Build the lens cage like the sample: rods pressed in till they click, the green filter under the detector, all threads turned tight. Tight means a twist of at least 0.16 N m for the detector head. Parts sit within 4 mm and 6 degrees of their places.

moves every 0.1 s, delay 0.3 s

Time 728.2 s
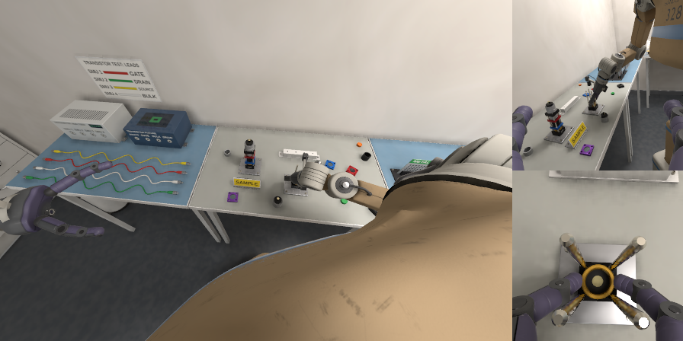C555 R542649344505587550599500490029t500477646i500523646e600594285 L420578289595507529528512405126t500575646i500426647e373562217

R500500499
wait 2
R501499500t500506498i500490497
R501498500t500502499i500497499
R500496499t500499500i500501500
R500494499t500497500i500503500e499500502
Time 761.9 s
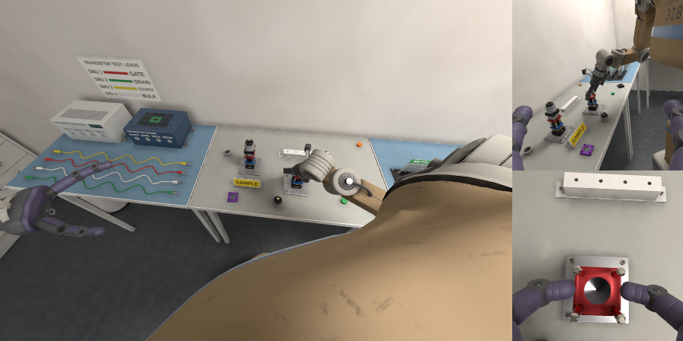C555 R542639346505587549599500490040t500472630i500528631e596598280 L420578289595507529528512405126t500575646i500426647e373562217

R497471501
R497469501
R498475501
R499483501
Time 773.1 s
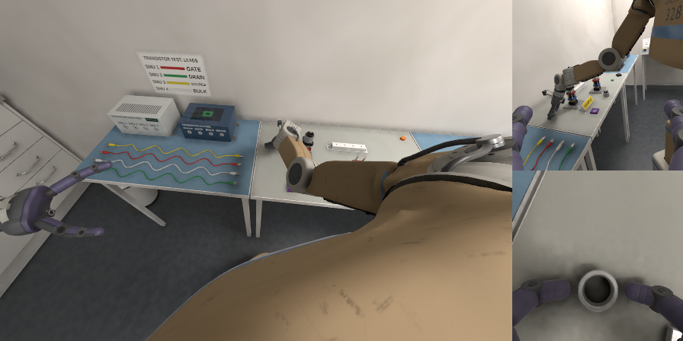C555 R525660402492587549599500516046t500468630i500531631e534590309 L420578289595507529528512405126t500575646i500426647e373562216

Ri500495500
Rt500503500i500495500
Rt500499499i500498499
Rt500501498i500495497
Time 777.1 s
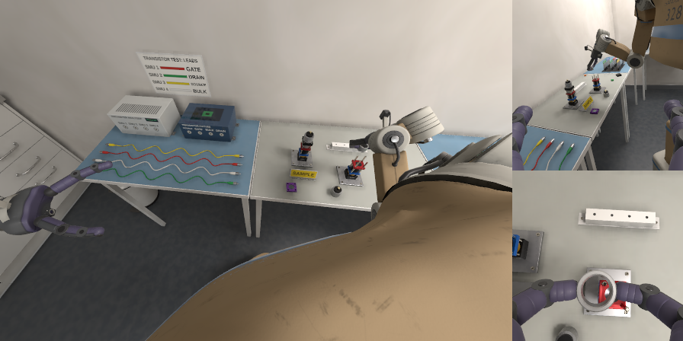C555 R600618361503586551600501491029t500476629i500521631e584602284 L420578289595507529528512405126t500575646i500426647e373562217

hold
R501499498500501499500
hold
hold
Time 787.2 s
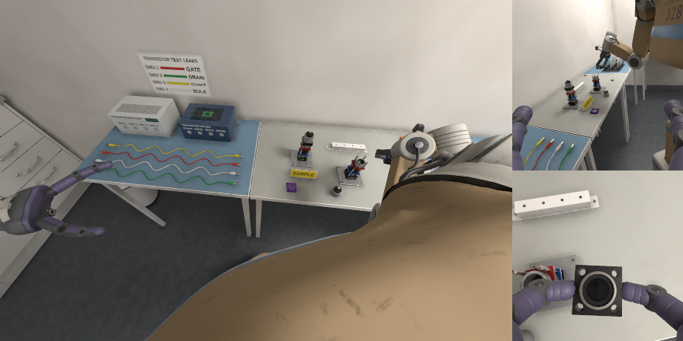C555 R620623352515587548596500470037t500473630i500527630e582603283 L420578289595507529528512405126t500575646i500426647e373562217

R482502505500493501500
R491500502
hold
hold
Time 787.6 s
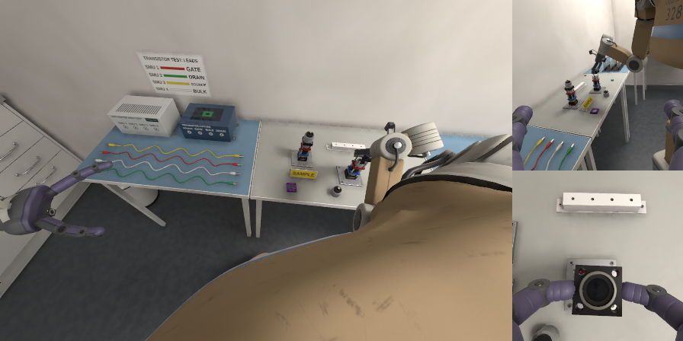C555 R605626357506587549599500488037t500473630i500527630e575605284 L420578289595507529528512405126t500575646i500426647e373562217

hold
hold
R501499499
hold
R501499499
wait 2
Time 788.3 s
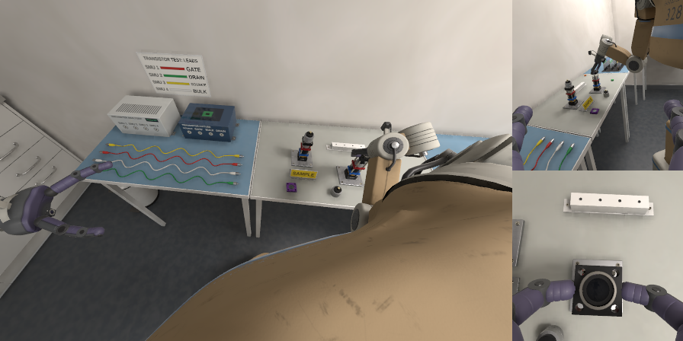C555 R604626358505587550599500490037t500473630i500527630e573605284 L420578289595507529528512405126t500575646i500426647e373562217

R501500499
R501502500500499500500
R500504500
R500505500
R501507499
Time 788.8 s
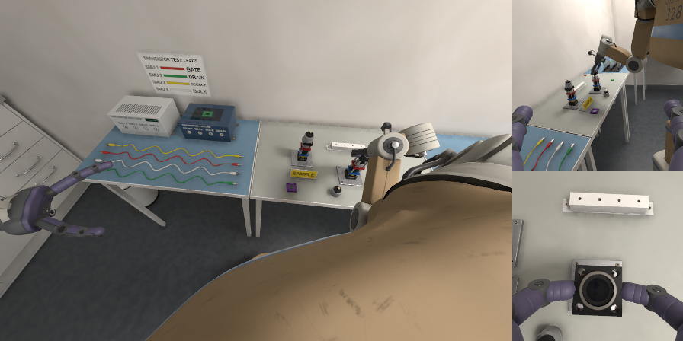C555 R604627358505587549599500490037t500473630i500527630e573605284 L420578289595507529528512405126t500575646i500426647e373562217

R501508499
R501507499
R500506499
R500503499
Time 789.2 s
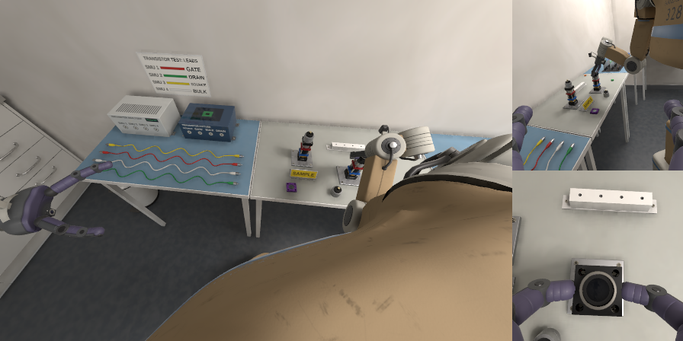C555 R604630358504587549600500491037t500473630i500527630e569606286 L420578289595507529528512405126t500575646i500426647e373562217

hold
hold
hold
R501499499t500504499i500494498
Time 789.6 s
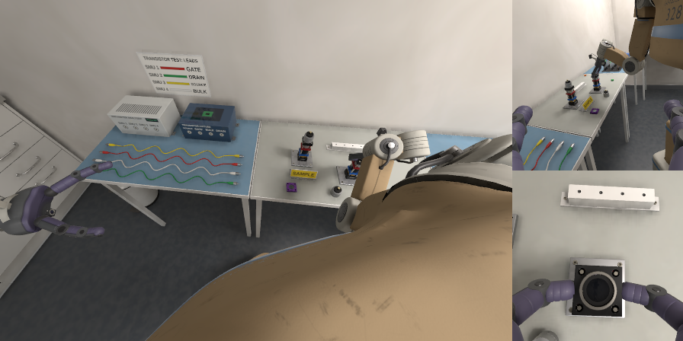C555 R604632358505587550600500490037t500473629i500527630e566606287 L420578289595507529528512405126t500575646i500426647e373562217

R501497499t500501500i500498500
R501493499t500499500i500501500
R503488498501501500500t500497500i500503500
R509484496501503500500t500496500i500504499
R515481493500505500500t500497500i500503500
R522483490500506500500i500502500
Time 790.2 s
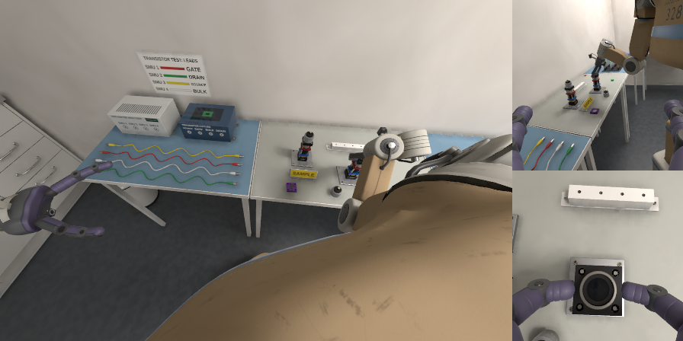C555 R604631358505587549600500490039t500472630i500528631e567606286 L420578289595507529528512405126t500575646i500426647e373562217

R526490488500508500500e519496497
R531496487500510500500i500501500e514497499
R535502485500511500500e507498503
R538509484500512500500
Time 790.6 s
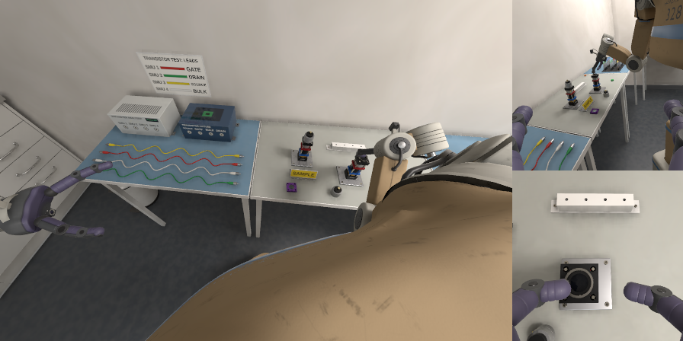C555 R610625356508587549599500484047t500468630i500531630e576605284 L420578289595507529528512405126t500575646i500426647e373562217

R540517483500513500500
R538526484500512499500
R534531485500511499500
R531535485499511499500
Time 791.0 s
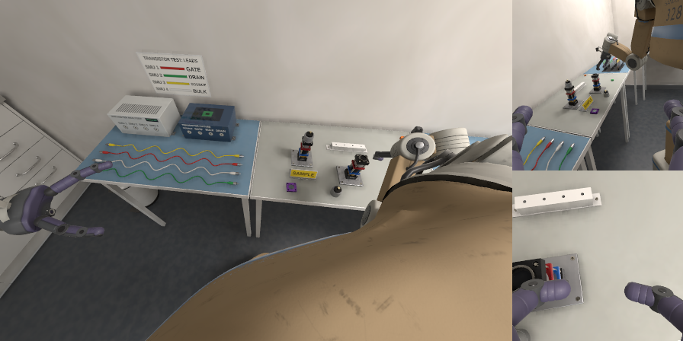C555 R625626350516587548595500468047t500468630i500532630e579604285 L420578289595507529528512405126t500575646i500426647e373562217

R528537486498510499500
R525536488498509499500
R523533489499508499500
R516523492500506499500
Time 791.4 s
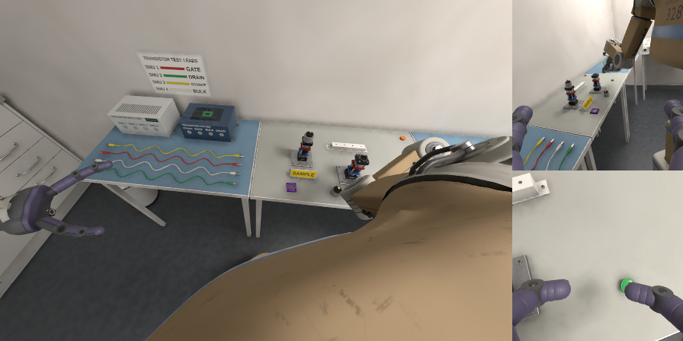C555 R641639343523586545588501452047t500468630i500532630e570599303 L420578289595507529529512405126t500575646i500426647e373562217

R511514495500504499500
R506505497
hold
hold
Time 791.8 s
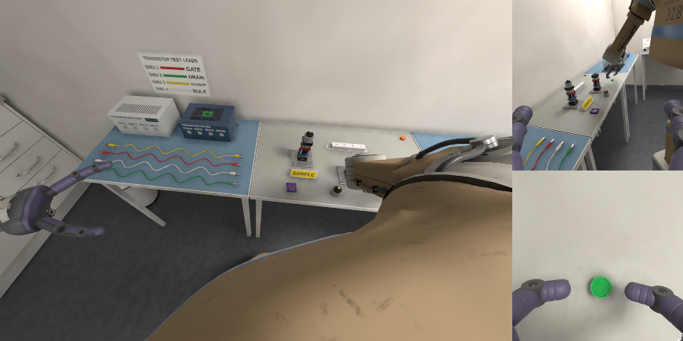C555 R651653339528587542582501443047t500468630i500532630e571591314 L420578289595507529528512405126t500575646i500426647e373562217

hold
R500499499
R499501499t500504500i500495500
R497504500
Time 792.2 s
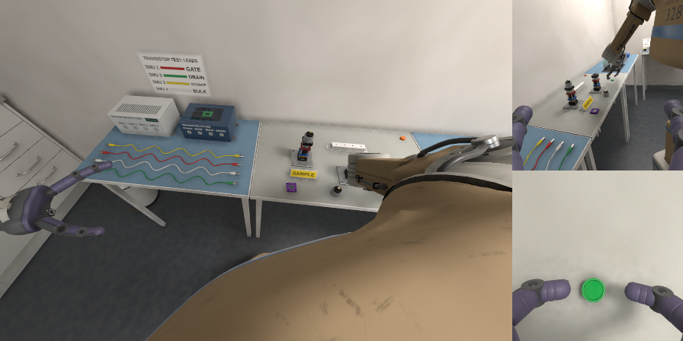C555 R652655339529587541581500442047t500468630i500532630e572590315 L420578289595507529528512405126t500575646i500426647e373562217

R497507500t500505500i500495500
R498509500t500502500i500499500
R499507499t500504499i500496499
R500502499t500500499i500498500
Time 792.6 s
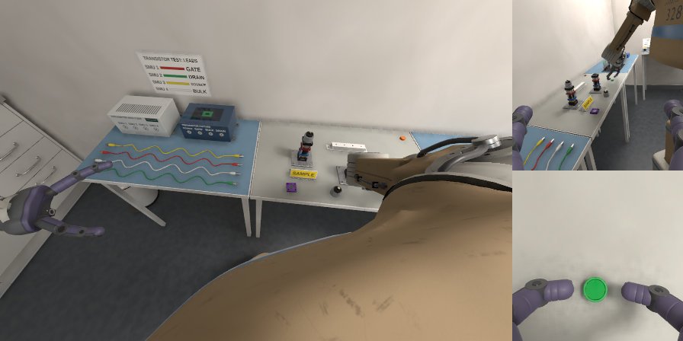C555 R652656339529587541581500442040t500471630i500528630e572590315 L420578289595507529528512405126t500575646i500426647e373562217

Rt500502500i500495499
Rt500499501i500499500
Rt500500501i500501501
hold
Rt500505500i500496501
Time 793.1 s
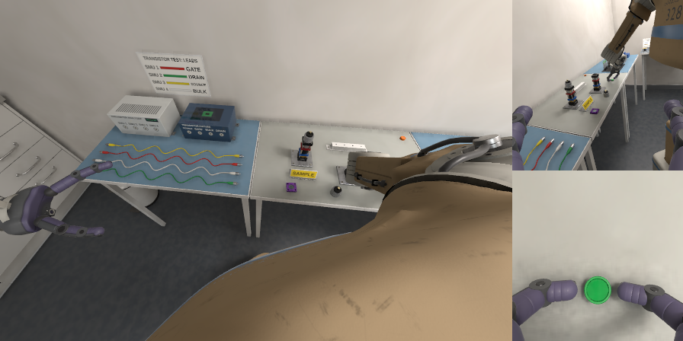C555 R651659339529586541581500442033t500474629i500524630e572589315 L420578289595507529528512405126t500575646i500426647e373562217

Ri500495500
Ri500495500
Rt500503500i500495500
Ri500495500
Rt500502500i500495500
Rt500503500i500495500
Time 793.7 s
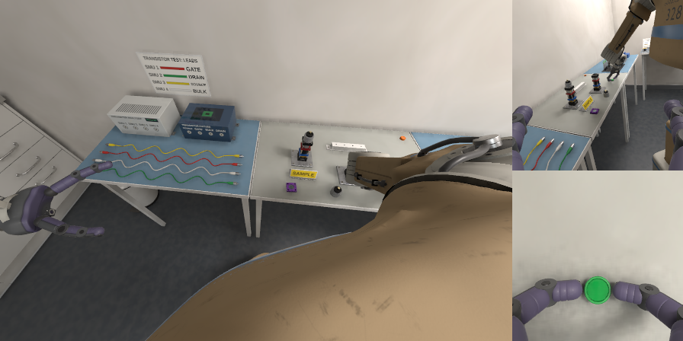C555 R651659339529586541581500442026t500479630i500521631e572589315 L420578289595507529528512405126t500575646i500426647e373562217

Rt500500499i500498498
Rt500501498i500496497
hold
Rt500503499i500495499
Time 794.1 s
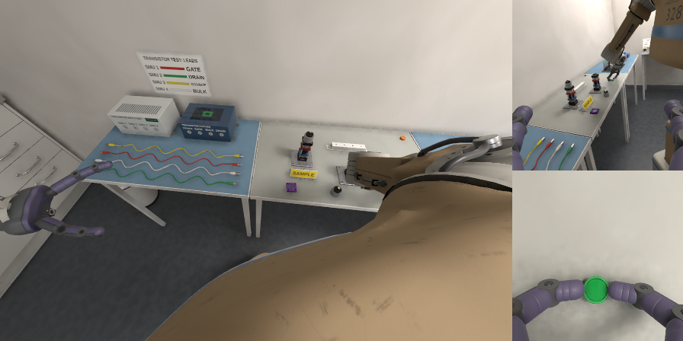C555 R651659339529586541581500442020t500480630i500517631e572590315 L420578289595507529528512405126t500575646i500426647e373562217

Ri500497500
hold
Ri500497499
R500495499e498498498 L501494498e501496503
R500488499e497493496 L501487498e502489504
R500480499e497486496 L501480498e502483504
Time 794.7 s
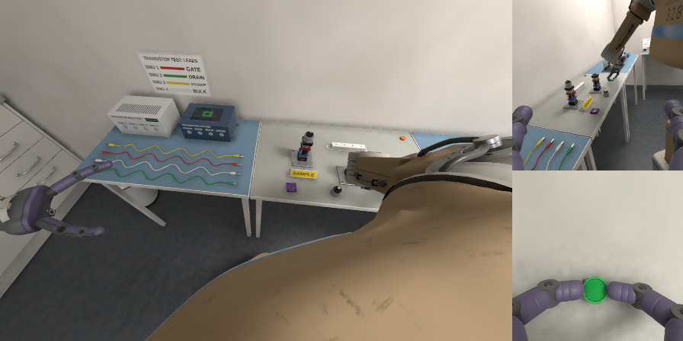C555 R651659339529586541581500442019t500480630i500516631e572590316 L420578289595507529528512405126t500575646i500426647e373562217

R500474498e497484496 L501475498e501480504
R501472498e497483496 L500472498e501478503
R500477499e498482497 L500477498e501479503
R500479499e498482498 L501479498e500479502
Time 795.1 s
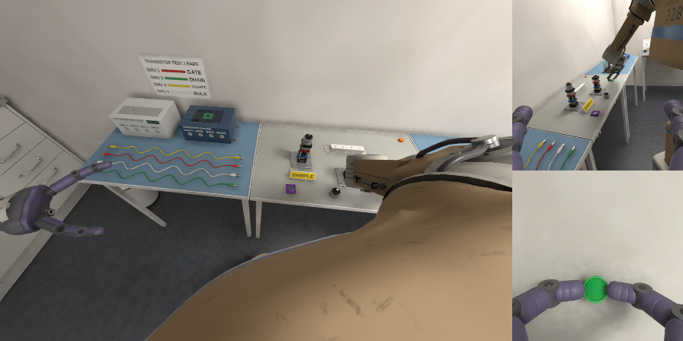C555 R651659339529587541581500442019t500481630i500516631e571591314 L420577289595507529529512405126t500575646i500426647e373562217

R500479499e498482498 L501479498e500479502
R500479499e498482498 L500479498e500478502
R500479499e498482497 L500479498e500479502
R500481499e499482498 L501481498e501479502
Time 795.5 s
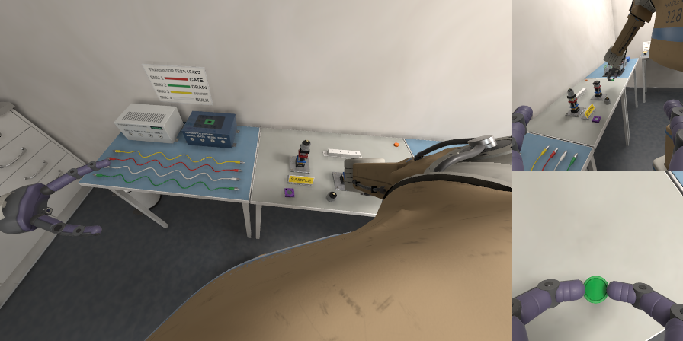C555 R651657339529587541581500442019t500481630i500516631e570592312 L420576289595507529528512405126t500575646i500426647e373562218

R500487499e499483498 L501487498e501481503
hold
hold
hold
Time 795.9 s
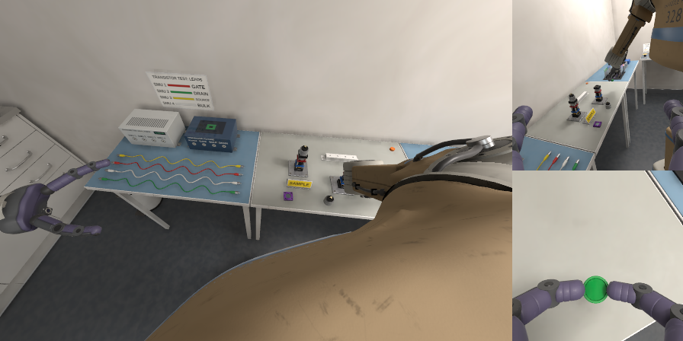C555 R651658339529587541581500442019t500481630i500516631e570593311 L419576289595507529528512405126t500575646i500426647e373562218

hold
hold
R496491500
R492485502
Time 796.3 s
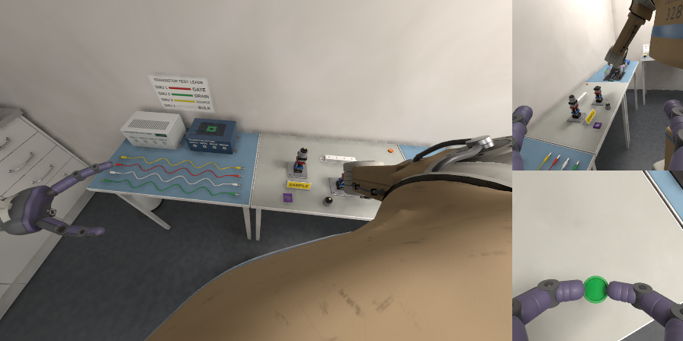C555 R651659339529587541581500442019t500481630i500516631e570594311 L419578289595507529528512405126t500575646i500426647e373563218

R486483505
R481484507
R477485509
R474486510
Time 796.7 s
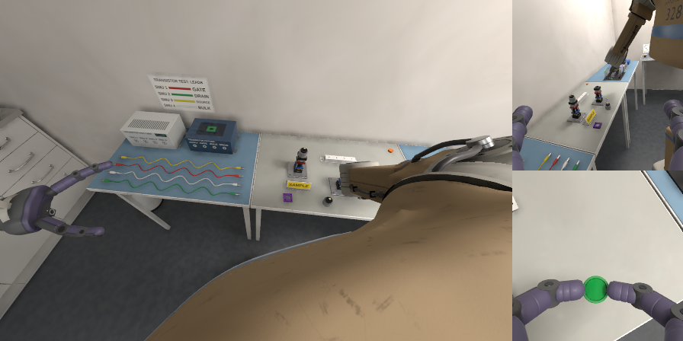C555 R649656340529586541581500442019t500481630i500516631e568594311 L419578289595507529528512405126t500575646i500426647e373563218

R467487513i500496498
R460489515500501500500i500495497
R455493517t500503499i500494497
R452496519t500504499
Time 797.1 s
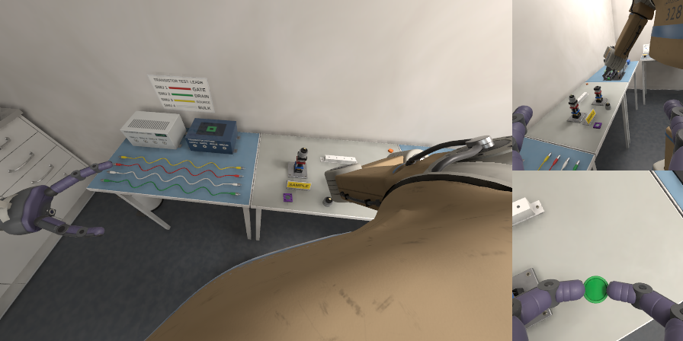C555 R638650345530586541581500442019t500481630i500516631e559596309 L419578289595507529528512405126t500575646i500426647e374563218

R454500519t500503499
R456503518i500496498
R468503513
R481502507
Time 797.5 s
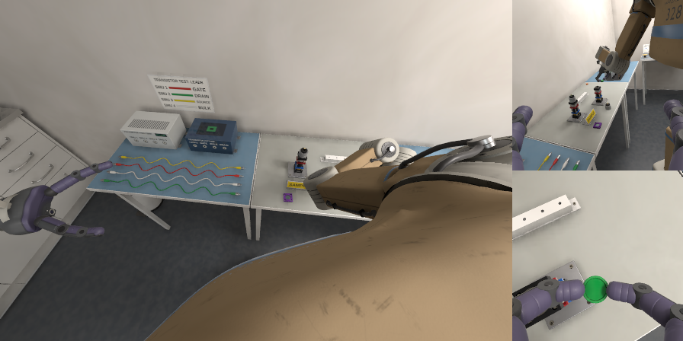C555 R617647353530586540581500441019t500480630i500516631e545597305 L420578289595507529528512405126t500575646i500426647e374563218

R491501503
hold
hold
hold
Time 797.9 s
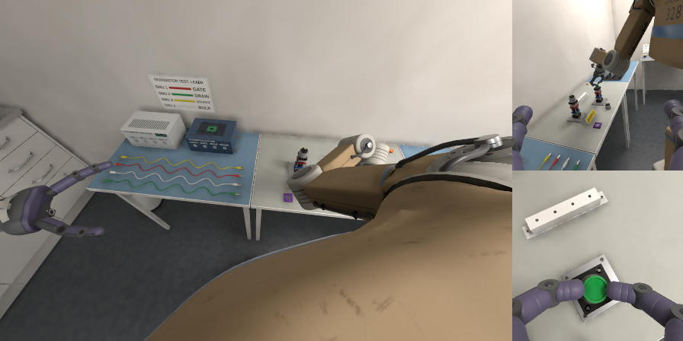C555 R605649358530586540581500441019t500480630i500516631e534594304 L420578289595507529528512405126t500575646i500426647e374563218

hold
R501501499
R501503499
R501504499
R501504499
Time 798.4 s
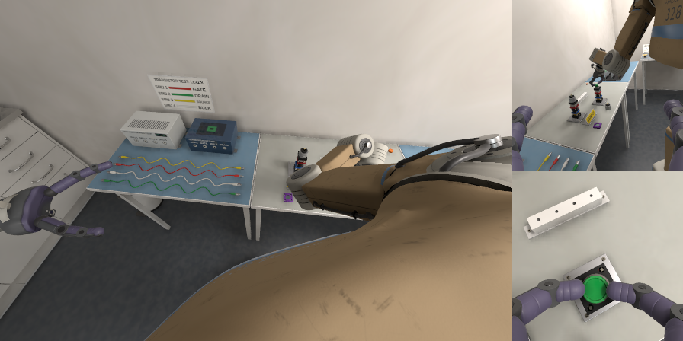C555 R605649358530586540581500441019t500480630i500516631e534594304 L420578289595507529528512405126t500575646i500426647e374563218

R501505499
R500505498
R500503499
R501499499
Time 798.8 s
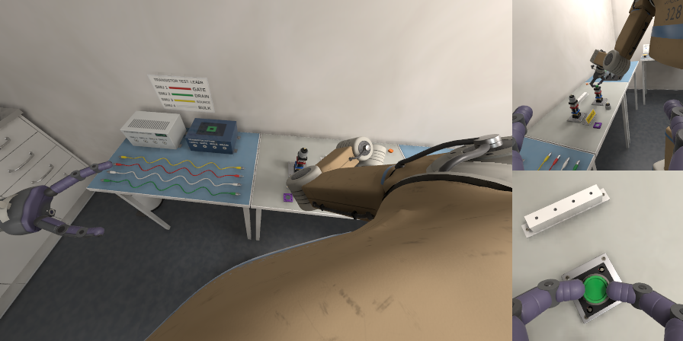C555 R605651358530586540581500441019t500480630i500516631e533594303 L420578289595507529528512405126t500575646i500426647e374563218

R501498499
hold
hold
hold
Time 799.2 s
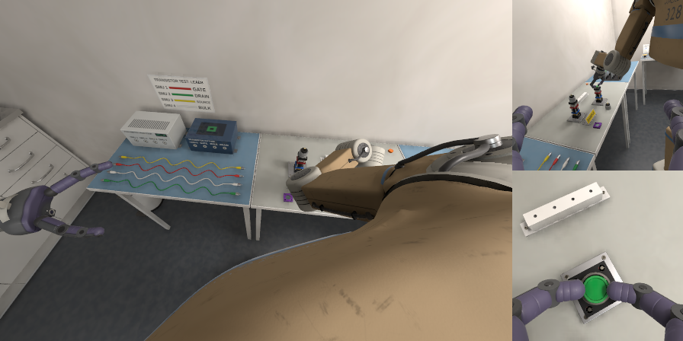C555 R605652358530586540581500441019t500481630i500516631e533594303 L420578289595507529528512405126t500575646i500426647e374563218

hold
R500498499t500502499i500497499
R500497499t500501500i500499500
R498497496498498501500t500499500i500501500
R494497492495495502500t500497500i500503500
R489498486491492504500t500494500i500505500
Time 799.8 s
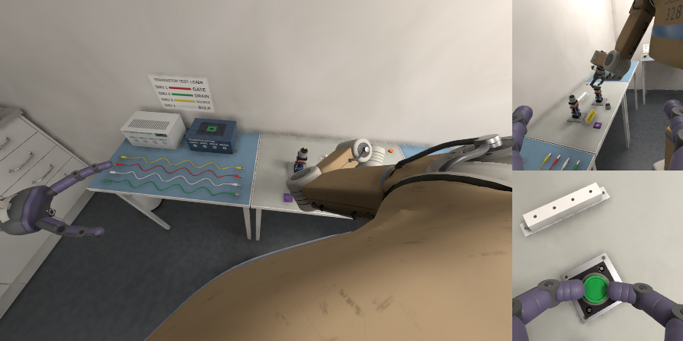C555 R605652358530586540581500441019t500481630i500516631e533594303 L420578289595507529528512405126t500575646i500426647e374563218

R485500483489489505500t500487501i500515500e514500509
R484502481488487505500t500490500e508490520
R484503481488487505500e498474535
R481506480486487506500e494466539
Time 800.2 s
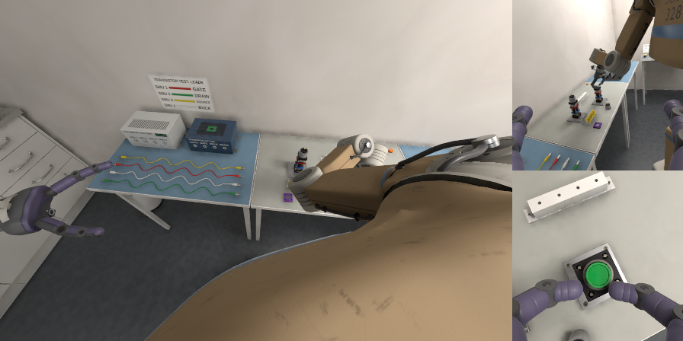C555 R602651355525590536585498447024t500478630i500518631e536595303 L420578289595507529528512405126t500575646i500426647e374563218

R480510481486487506500e496471530
R480516480486487506500e499480519
R482522480487488506500e500487512
R483527482488489505500e501492507
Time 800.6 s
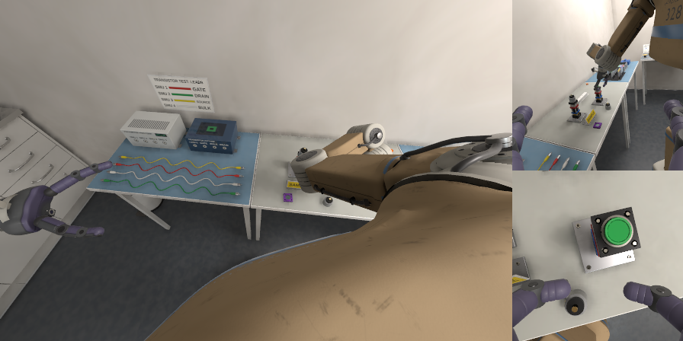C555 R594653346513596523593496465047t500468630i500531631e536587314 L420578289595507529529512405126t500575646i500426647e374563218

R486530485490490504500e502497504
R492525491494494502500e503501501
R497518496498498501500
R499509498
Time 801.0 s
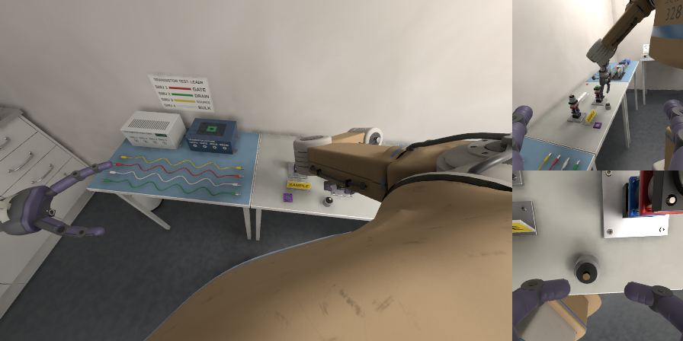C555 R585664338502600505599498484048t500468630i500532631e535581320 L420578289595507529528512405126t500575646i500426647e374563218

R500502499500500500500
hold
hold
hold
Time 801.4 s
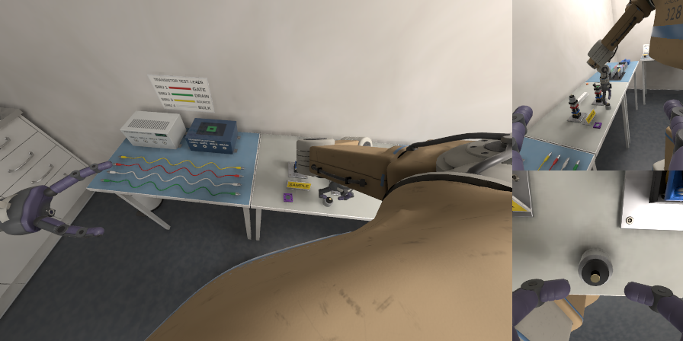C555 R583672335500600500599500489048t500468630i500532631e537582319 L420578289595507529528512405126t500575646i500426647e374563218

R500504500
R499509501
R499514500
R500517499
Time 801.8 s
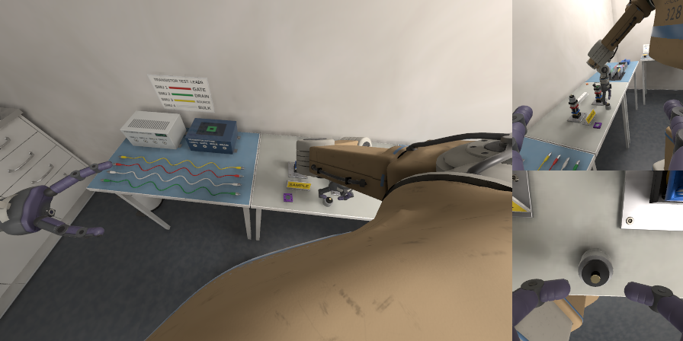C555 R583673335500600500599500489048t500468630i500532631e537582319 L420578289595507529528512405126t500575646i500426647e374563218

R501516499
R500511500
R500505499
hold
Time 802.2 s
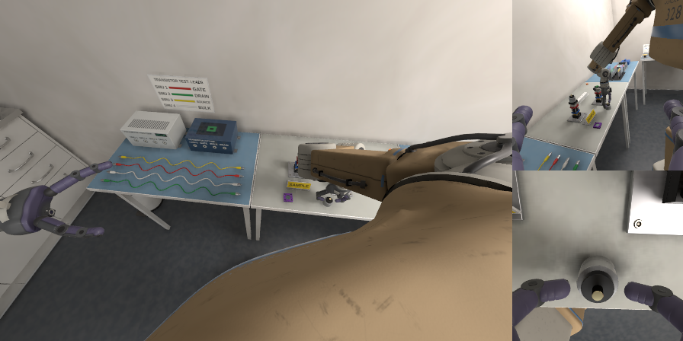C555 R582680336500600499599500489048t500468630i500532631e538584318 L420578289595507529528512405126t500575646i500426647e374563218

hold
R501499499t500504500i500495500
hold
Ri500495500
Rt500506500i500495500
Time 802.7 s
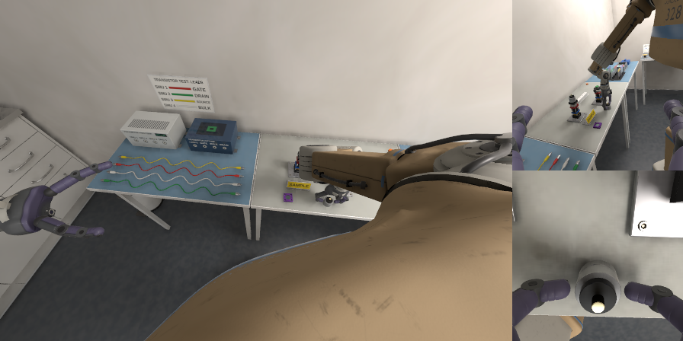C555 R582682336500600500599500489048t500468630i500532631e539585317 L420578289595507529528512405126t500575646i500426647e374563218

Ri500495500
Rt500499500i500498500
Rt500502498i500494497
Rt500506497i500489495
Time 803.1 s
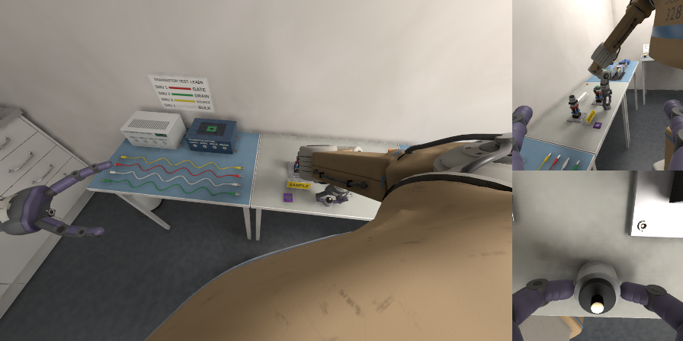C555 R582682336500600500599500489037t500472630i500526631e539585317 L420578289595507529528512405126t500575646i500426647e374563218

Rt500510496i500485493
Ri500487494
Rt500510496i500486494
hold
hold
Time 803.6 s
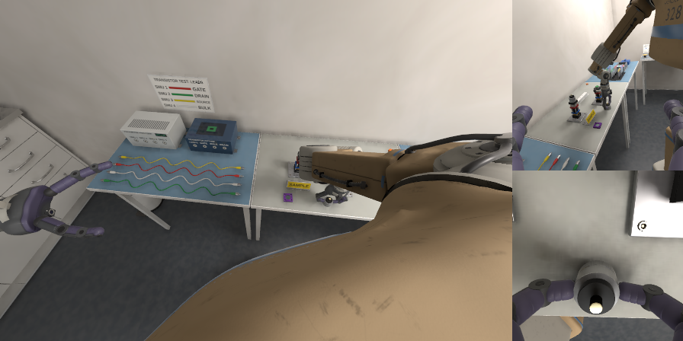C555 R582682336500600500599500489034t500474630i500524630e539585317 L420578289595507529528512405126t500575646i500426647e374563218

R500493499
R500487499500499500500
R502480501500496500500
R503473502500493500500
R505470504500488501500e500488510
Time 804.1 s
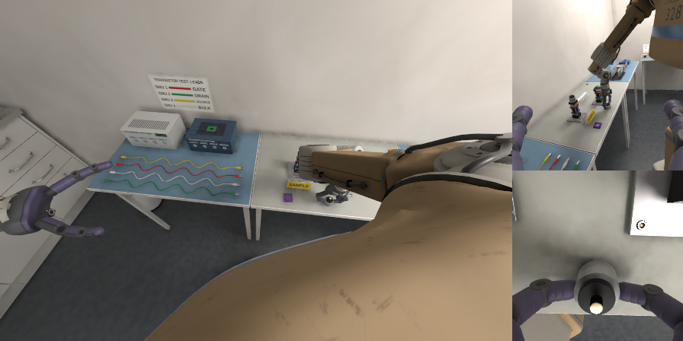C555 R582680336500600500599500489033t500474630i500524630e539585317 L420578289595507529528512405126t500575646i500426647e374563218

R507470506500483501500e503483516
R508473506500482500500e505479519
R508476506499482500500e505478518
R507477506499481500500e506477517
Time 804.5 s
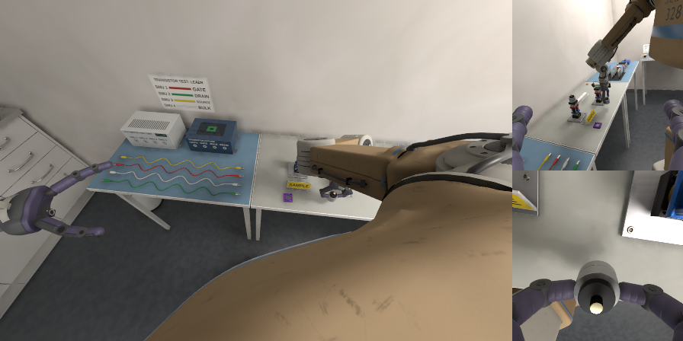C555 R584669337500600500600500504033t500474630i500524630e537582320 L420578289595507529528512405126t500575646i500426647e374563218

R507479505500481500500e506477516
R507479506500481500500e506477515
R507480506499482500500e508477514
R508482506499482500500e509476513
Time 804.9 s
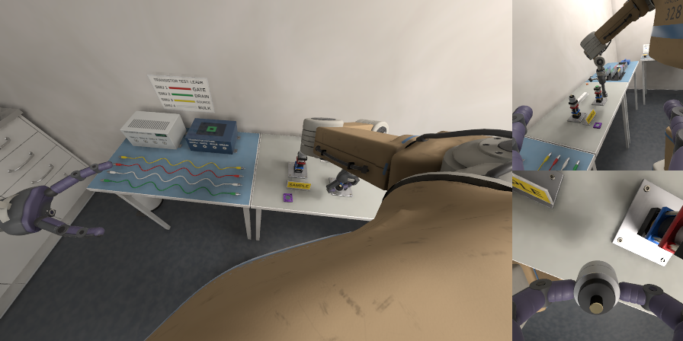C555 R587659340500600500595500532033t500474630i500524630e539573327 L420578289595507529528512405126t500575646i500426647e374563218

R508483506500481500500e509476512
R507485506500481500500e510476511
R507487505500482500500e510479509
R507488506500482500500e508484506
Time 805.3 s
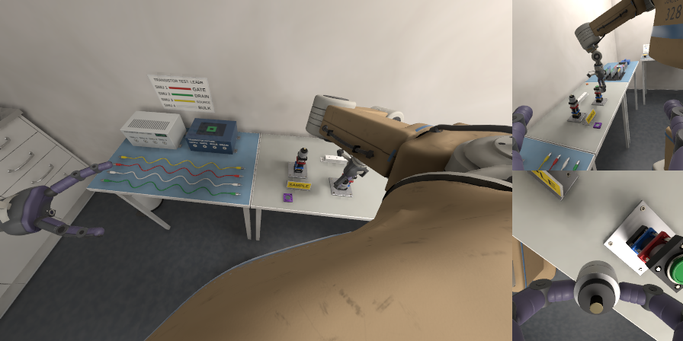C555 R590652343500600500582500557033t500474630i500524630e543563333 L420578289595507529528512405126t500575646i500426647e374563218

R507490506500481500500e509486505
R507492506500481500500e508488504
R507493505500482500500e509494503
R507495506500482500500e506499501
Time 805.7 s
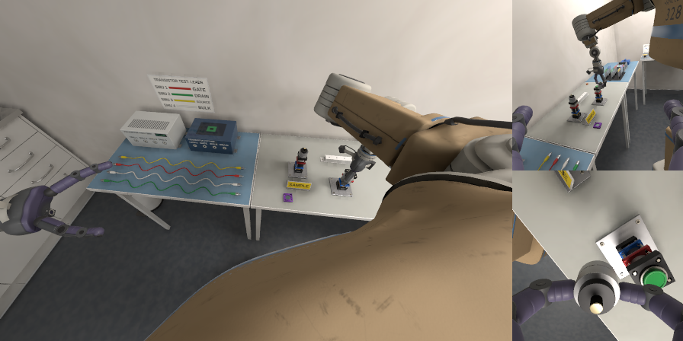C555 R593647346500600500563500577033t500474630i500524630e547554337 L420578289595507529528512405126t500575646i500426647e374563218

R507496506500481500500
R507497505500481500500
R507498505500482500500
R507499505500482500500
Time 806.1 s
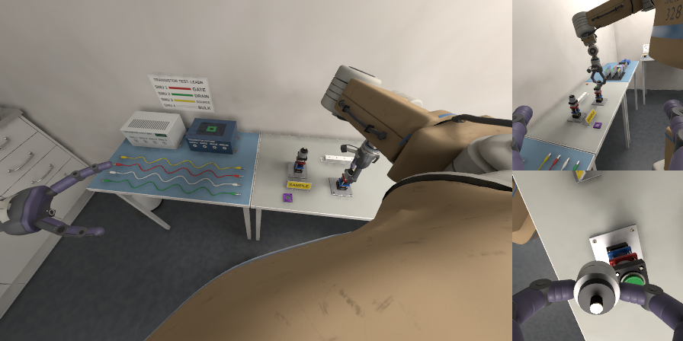C555 R596645350500600500539500592033t500474630i500524630e550551339 L420578289595507529528512405126t500575646i500426647e374563218

R507501505501482500500
R507501506501482500500
R507501506500482500500
R507501505500482500500
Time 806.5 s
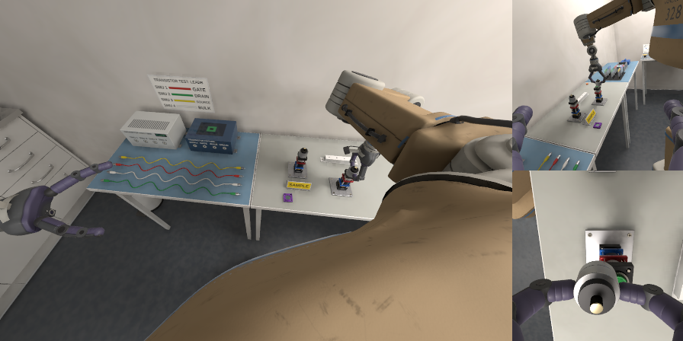C555 R599645352500600499511501599033t500474630i500524630e554553338 L420578289595507529528512405126t500575646i500426647e374563218

R507501505501482500500
R507501505501484500500e507510497
R505500504500487500500e506516495
R502500501500493500500e502512496
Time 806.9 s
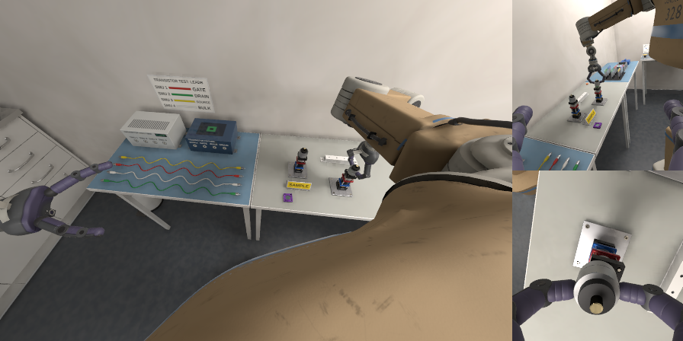C555 R602646356500600500483500599033t500474630i500524630e557555338 L420578289595507529528512405126t500575646i500426647e374563218

hold
hold
hold
hold
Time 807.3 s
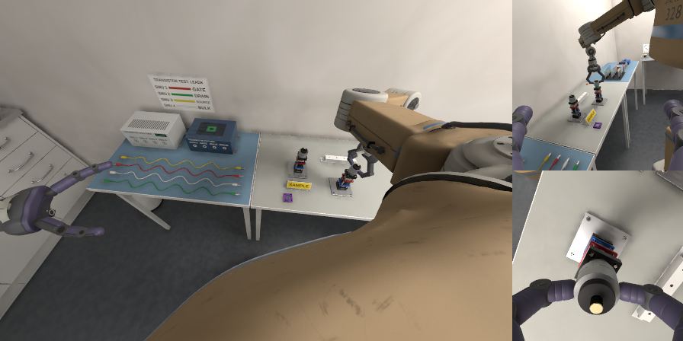C555 R604647357500600500468500595033t500474630i500524630e560560336 L420578289595507529528512405126t500575646i500426647e374563218

hold
R499497498
hold
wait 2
R500499499
